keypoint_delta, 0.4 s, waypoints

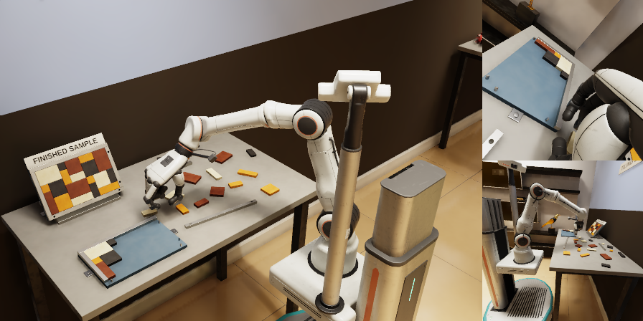R -247 1078 1473, -9 99 -6, -78 -11 -62, 17, tips 24 39 155, 24 94 157, 9 61 105, -14 57 94, -30 55 84. Base. Camera 1982, 1 52 86, 100 -2 0

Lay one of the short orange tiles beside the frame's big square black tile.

R548538546516499509507503505t500500500i500500500m500500499r500500500l500500499 B500500500
